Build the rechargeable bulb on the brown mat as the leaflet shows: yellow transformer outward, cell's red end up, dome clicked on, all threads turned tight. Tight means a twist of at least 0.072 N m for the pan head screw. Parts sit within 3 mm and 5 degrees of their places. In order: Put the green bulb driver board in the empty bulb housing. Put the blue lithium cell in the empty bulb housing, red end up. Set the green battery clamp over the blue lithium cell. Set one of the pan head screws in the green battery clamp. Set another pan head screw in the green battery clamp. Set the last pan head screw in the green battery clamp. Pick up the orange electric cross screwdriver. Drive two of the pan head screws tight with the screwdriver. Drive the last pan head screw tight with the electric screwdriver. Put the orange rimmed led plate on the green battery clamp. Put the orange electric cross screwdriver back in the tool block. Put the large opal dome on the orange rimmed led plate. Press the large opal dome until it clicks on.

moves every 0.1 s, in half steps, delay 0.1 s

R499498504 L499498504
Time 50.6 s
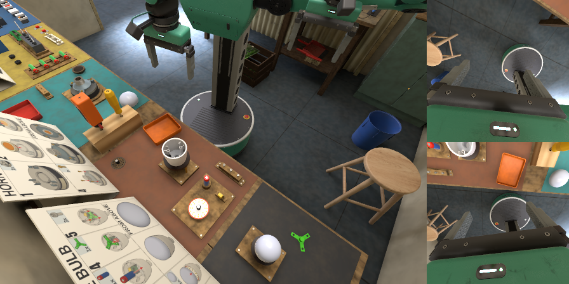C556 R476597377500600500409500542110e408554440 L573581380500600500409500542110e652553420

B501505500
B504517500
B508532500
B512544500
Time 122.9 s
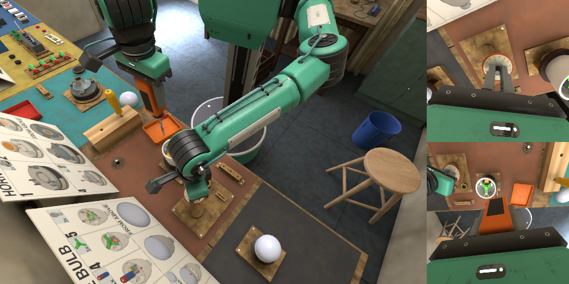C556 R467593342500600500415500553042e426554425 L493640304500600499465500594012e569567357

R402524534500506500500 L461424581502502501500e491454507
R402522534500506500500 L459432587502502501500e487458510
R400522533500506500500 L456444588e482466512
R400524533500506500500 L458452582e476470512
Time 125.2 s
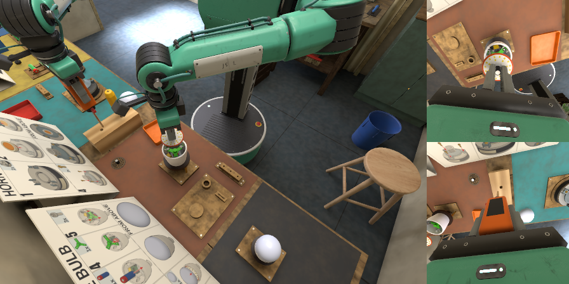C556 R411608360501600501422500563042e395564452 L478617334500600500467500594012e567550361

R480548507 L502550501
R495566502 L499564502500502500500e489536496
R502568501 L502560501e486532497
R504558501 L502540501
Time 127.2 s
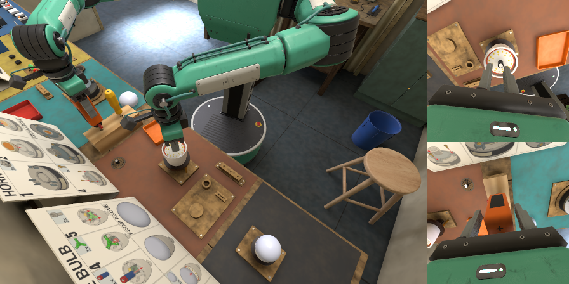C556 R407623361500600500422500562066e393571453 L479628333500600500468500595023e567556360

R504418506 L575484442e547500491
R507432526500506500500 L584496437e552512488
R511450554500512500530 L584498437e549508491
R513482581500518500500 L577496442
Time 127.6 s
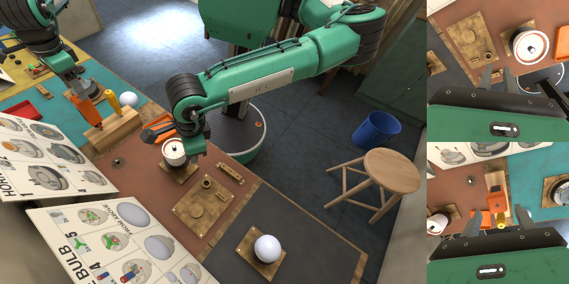C556 R408606364500600500424500565066e393564455 L495623319500600500468500595023e578554358

R514506598500522500500e461502577 L568494448
R514526605501524498500 L550496462
R517532604501524498500 L533498477
R517542597503522499500 L515498489
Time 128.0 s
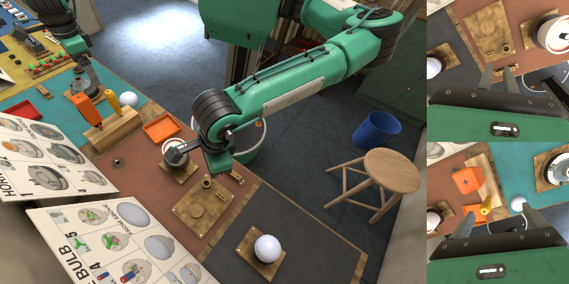C556 R411607383500600499435501576096e385564471 L507623310500600500468500595023e587556357

R516554590502520501500
R512570578502518501500
R510582566501516498500
R511588558501514498500 L502498501
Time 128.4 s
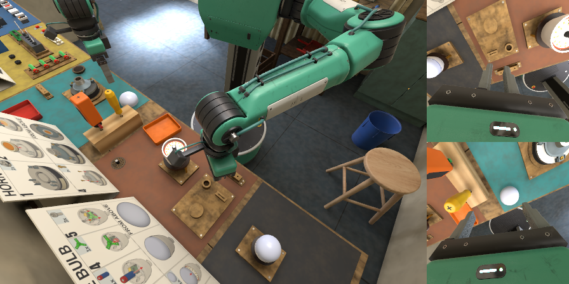C556 R413617399499600499445500583096e380569486 L508623308500600500468500595023e588556357

R512592552500512500500e491532539
R508590540500508500500e496528526
R506584528500506500500e499524513
R504566517
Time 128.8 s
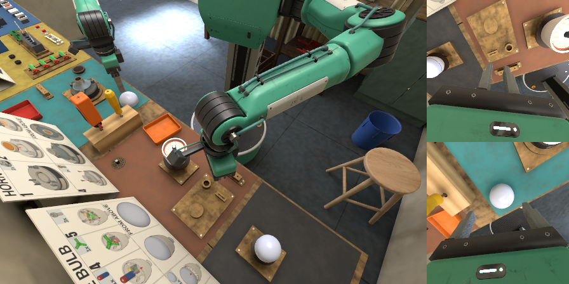C556 R415639410500600500452500588096e378576496 L508623308500600500468500595023e588555357

R502538505
R503518503
hold
hold
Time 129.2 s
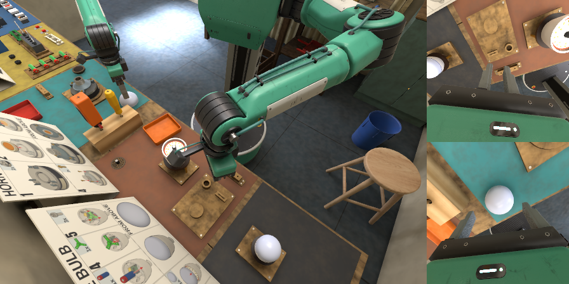C556 R416647412500600500453500588096e378579497 L508623308500600500468500595023e587556357

hold
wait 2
R501498498
hold
hold
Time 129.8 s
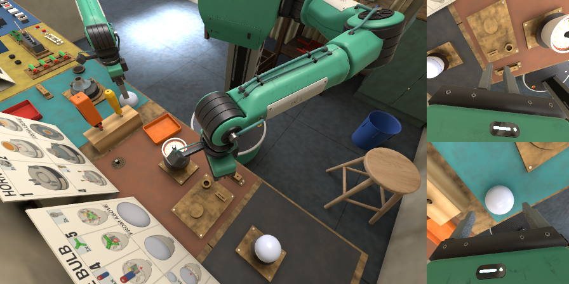C556 R415647412500600500453500588096e378579497 L508623308500600500468500595023e587556357

hold
R504512506
R504530510
R505552509
R503562503
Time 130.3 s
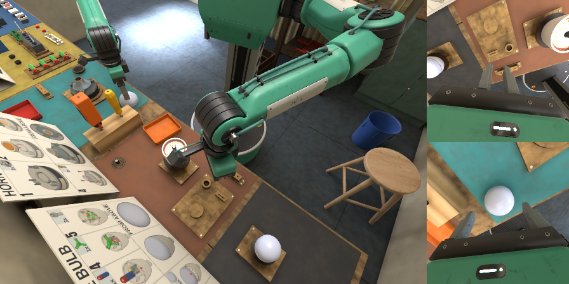C556 R416650412500600500453500588096e378581497 L508623308500600500468500595023e587556357

R502554501
R502536501500500500500
R502516501
R502504501
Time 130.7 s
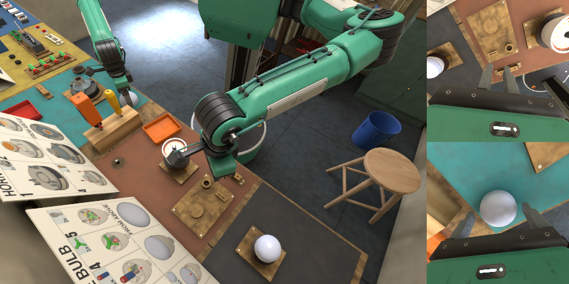C556 R416661413500600500453500588096e378585496 L508623308500600500468500595023e587556357

hold
hold
R501504503
R501508503500500500472
R501506503
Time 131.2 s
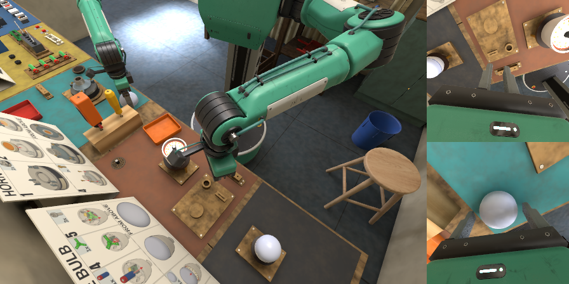C556 R416662413500600500453500588096e378585496 L508623308500600500468500595023e587556357

hold
hold
R503496503
R503484503
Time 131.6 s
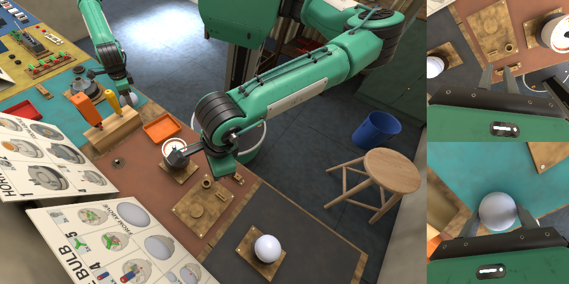C556 R416663413500600500453500588072e378586496 L508623308500600500468500595023e587556357

R502466501
R502436501
R502410501e498464499
R505392498 Le494502500
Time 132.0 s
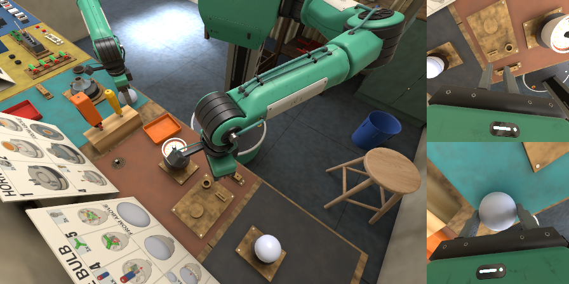C556 R416656413500600500453500588072e378583497 L508623308500600500468500595023e588556357

R511390489e501462487
R523394470
R536406454
R545412441
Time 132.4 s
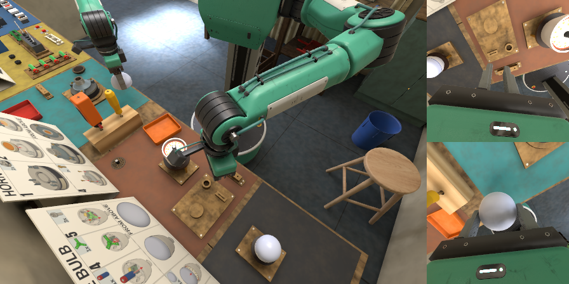C556 R418635410500600500453500588072e378575495 L508623309500600500468500595023e587556357

R549418438
R550422434
R554428429
R560448421
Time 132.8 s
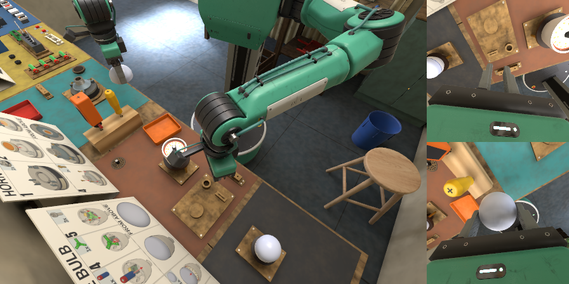C556 R427617397500600500453500588072e382569478 L508623308500600500468500595023e587556357

R563470413e546480402
R566488410e552486402
R566496410e558492405
R567500408e567494404
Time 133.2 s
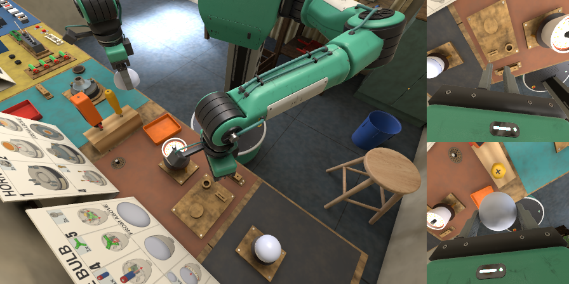C556 R439610379500600501453499589072e391564458 L508623308500600500468500595023e587556357

R567500408
R567500408
R567500408
R565500408498500499500
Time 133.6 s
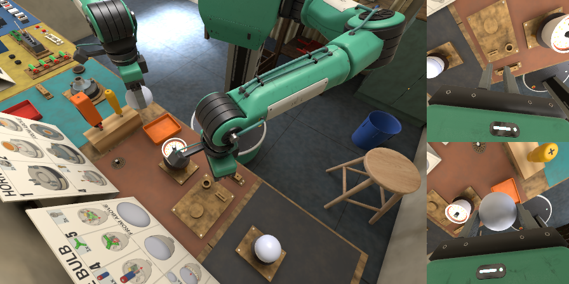C556 R453610359500600501453499589072e406563439 L508623308500600500468500595023e588556357

R564500409
R562500415
R555502423
R541502441
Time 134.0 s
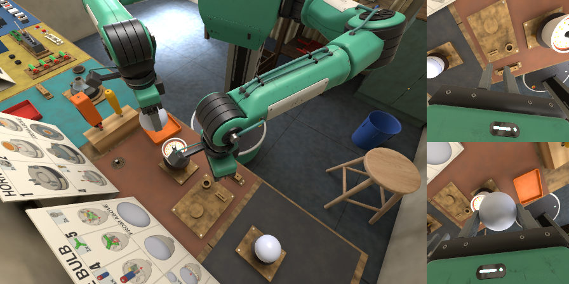C556 R467610340500600501453499589072e425563424 L508623308500600500468500595023e588556357

R526500463
R509498484
hold
hold
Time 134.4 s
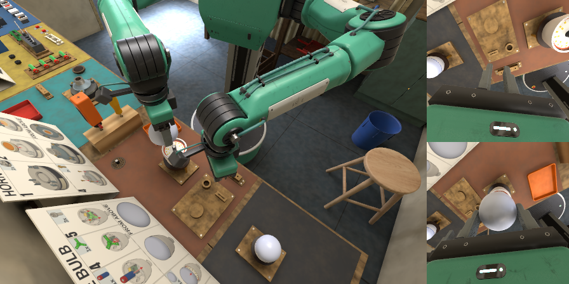C556 R473611331500600500453500588072e437563417 L509623308500600500468500595023e588556357

hold
hold
hold
R498500506
hold
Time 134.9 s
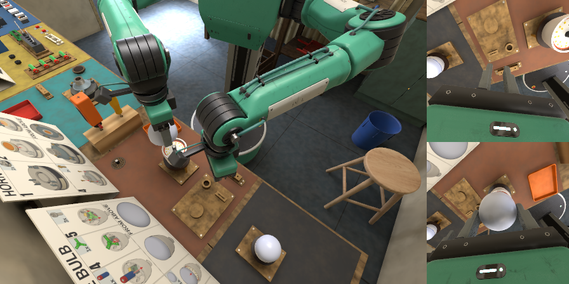C556 R473611331500600500453500588072e437563417 L509623308500600500468500595023e588556357

hold
hold
R502508505
R505520509
R511540511
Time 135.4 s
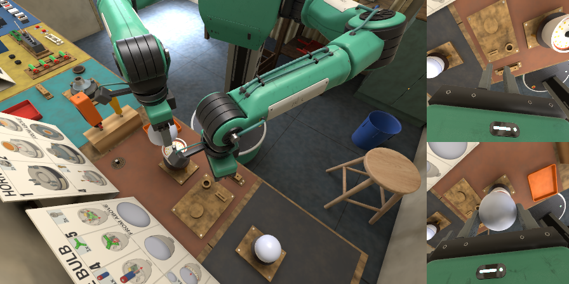C556 R473611331500600500453500588072e436563417 L509623308500600500468500595023e588556357

R514554512
R516562513
R514560512
R510548508
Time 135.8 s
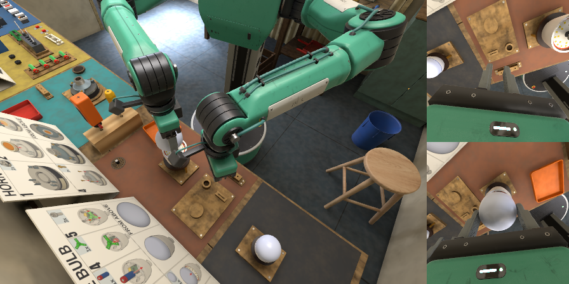C556 R476622333500600500453500589072e435569417 L509623308500600500468500595023e588556357

R505534504
R501522503
R499514504
R499508504
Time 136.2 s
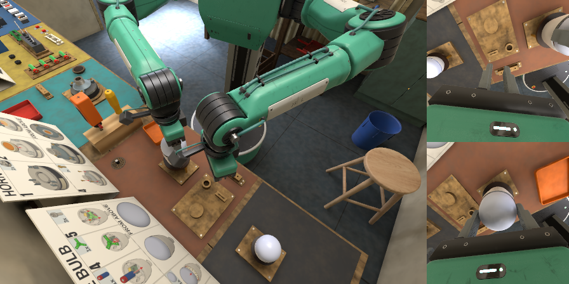C556 R477630333500600500453500588072e435573417 L509623308500600500468500595023e588556357

hold
hold
hold
R499498502500500500517
hold
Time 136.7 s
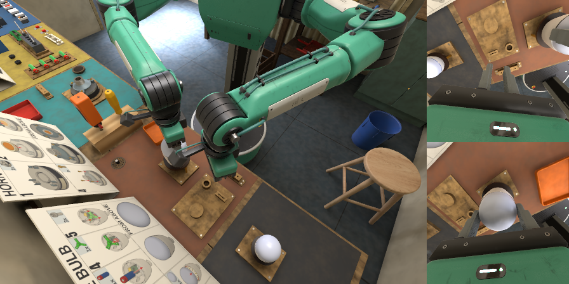C556 R477632334500600500453500588072e435574417 L509623308500600500468500595023e588556357

hold
hold
R500506504
R499522504
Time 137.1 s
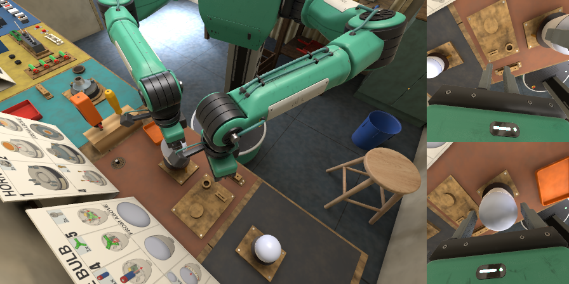C556 R477632333500600500453500588089e435574417 L509623308500600500468500595023e588556357

R499540504
R497552501
R499550502
R499540502
